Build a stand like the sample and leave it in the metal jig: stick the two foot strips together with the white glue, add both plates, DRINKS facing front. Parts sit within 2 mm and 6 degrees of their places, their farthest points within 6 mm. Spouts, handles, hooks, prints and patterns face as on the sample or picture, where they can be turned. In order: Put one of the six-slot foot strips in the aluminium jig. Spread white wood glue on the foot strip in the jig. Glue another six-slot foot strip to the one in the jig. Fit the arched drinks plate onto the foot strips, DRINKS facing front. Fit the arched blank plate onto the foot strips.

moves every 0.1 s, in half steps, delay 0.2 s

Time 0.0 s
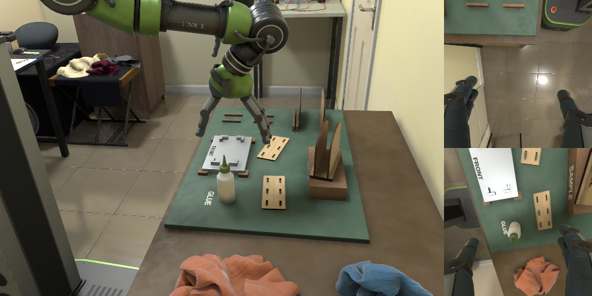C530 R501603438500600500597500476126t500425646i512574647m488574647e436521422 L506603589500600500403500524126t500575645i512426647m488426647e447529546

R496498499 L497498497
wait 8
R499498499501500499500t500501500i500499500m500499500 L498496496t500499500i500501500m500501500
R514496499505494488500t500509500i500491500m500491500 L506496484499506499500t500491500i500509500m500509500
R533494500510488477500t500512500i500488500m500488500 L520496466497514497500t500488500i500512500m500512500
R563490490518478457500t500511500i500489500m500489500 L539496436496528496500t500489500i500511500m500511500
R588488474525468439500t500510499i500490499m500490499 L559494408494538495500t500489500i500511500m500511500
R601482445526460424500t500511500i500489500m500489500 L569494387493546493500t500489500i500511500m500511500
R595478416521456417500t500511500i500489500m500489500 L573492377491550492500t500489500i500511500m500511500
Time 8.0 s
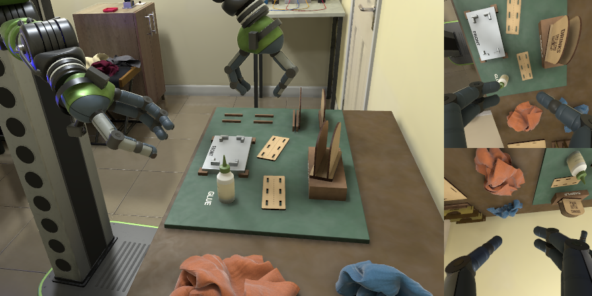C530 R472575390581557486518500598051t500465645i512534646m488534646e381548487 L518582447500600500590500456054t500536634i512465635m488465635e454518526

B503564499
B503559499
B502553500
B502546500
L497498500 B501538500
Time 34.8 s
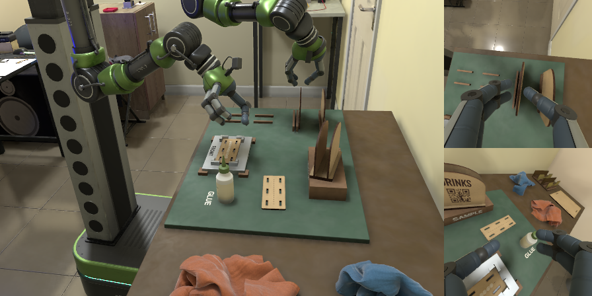C530 R503604453527565429427466441054t500464634i512535635m488535635e406598519 L553607526494591542598512487018t500518646i512483647m488483647e481554569

R522506493573568485500
R522508490575570489500
R521510489573570493500
R523514483572568495500
R527522479569566498500
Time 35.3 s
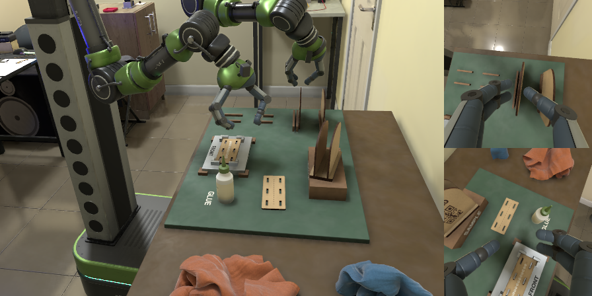C530 R507607452509590457405495469054t500464634i512535635m488535635e418596511 L553607526494591542598512487018t500518646i512483647m488483647e481554569

R535538470559558500500
R545558457545544501500
R551580444528528501500
R550596432514514499500
R542594433
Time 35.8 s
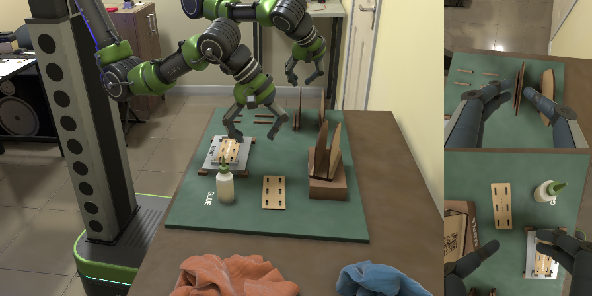C530 R515616446499600498400500510054t500464634i512535635m488535635e433589498 L553607526494591542598512487018t500518646i512483647m488483647e481554569

R528578442
R516554461
hold
R501510493
hold
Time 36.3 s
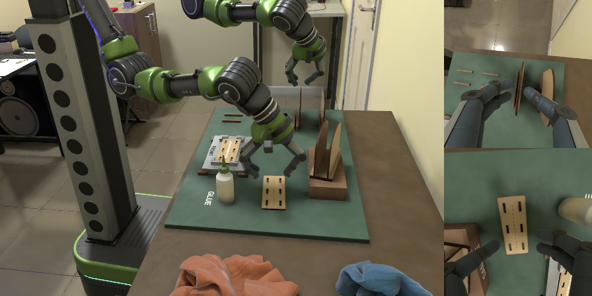C530 R521631435499600501401499512054t500464634i512535635m488535635e437585492 L553607526494591542598512487018t500518646i512483647m488483647e481554569

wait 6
R500496503
hold
hold
R502512504
R502528504
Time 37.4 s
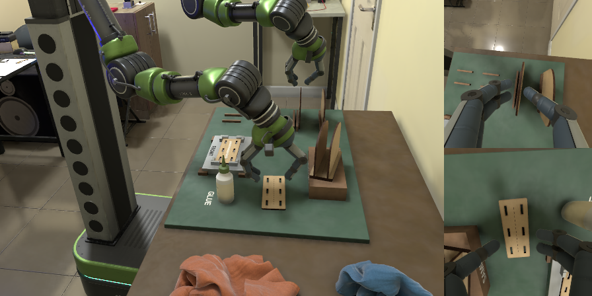C530 R522631435500600500401500512054t500464634i512535635m488535635e437585492 L553607526494591542598512487018t500518646i512483647m488483647e481554569

R502546504
R502552504
R499546504
R499532504
hold
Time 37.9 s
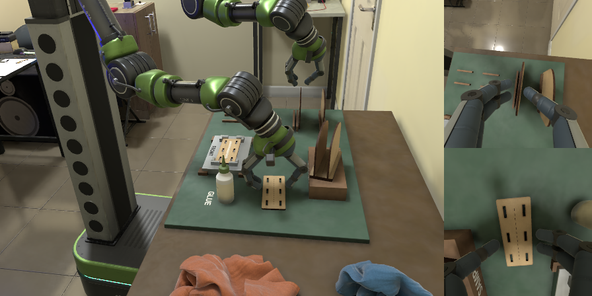C530 R522639435500600500401500512054t500464634i512535635m488535635e437585492 L553607526494591542598512487018t500518646i512483647m488483647e481554569

R499506501
hold
hold
hold
Rt500505496i500495496m500495496
hold
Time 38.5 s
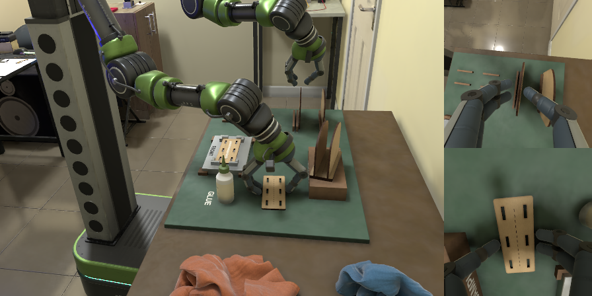C530 R522641435500600500401500512053t500465633i512535635m488535635e437586492 L553607526494591542598512487018t500518646i512483647m488483647e481554569

hold
Rt500504499i500497499m500496499
Rt500501500i500499500m500499500
Rt500503499i500498499m500498499
Rt500503499i500497499m500498499
Rt500504499m500497499
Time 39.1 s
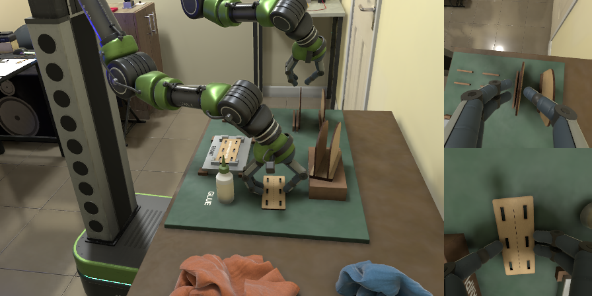C530 R522642435500600500401500512042t500470629i512530631m488529631e437586492 L553607526494591542598512487018t500518646i512483647m488483647e481554569

R499496501i500497499
R499492501t500503499
R499484504m500497499
R497468506
R488456522
R474452544500502500500
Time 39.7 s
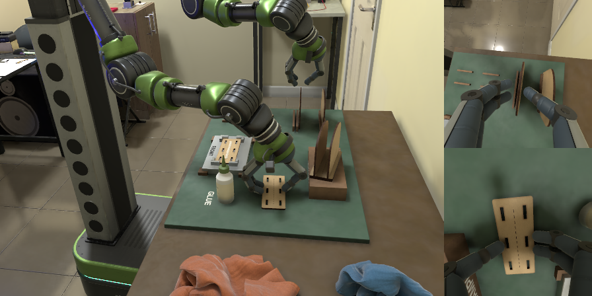C530 R522641435500600500401500512040t500472629i512529630m488529630e437586492 L553607526494591542598512487018t500518646i512483647m488483647e481554569

R456454573
R441462598
R431468615500502500500
R428472624
R426478627501504501500
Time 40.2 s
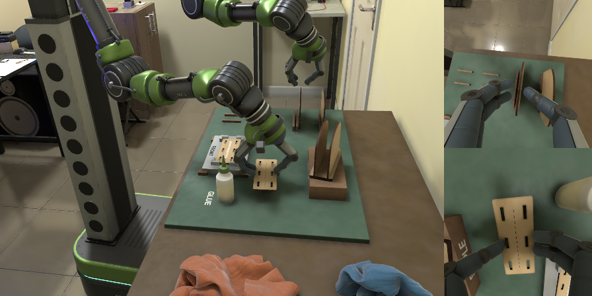C530 R517633444500600500401500513040t500472629i512529630m488529630e431590499 L553607526494591542598512487018t500518646i512483647m488483647e481554569

R426484627501504501500
R430496620501504501500
R436512607500504500500
R450522582500504500500
R469528553
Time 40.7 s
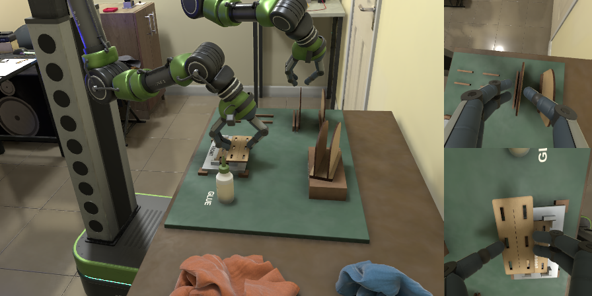C530 R503629469500600500401500515040t500472629i512529630m488529630e414597514 L553607526494591542598512487018t500518646i512483647m488483647e481554569

R484522526
R493514510501500501500
hold
hold
hold
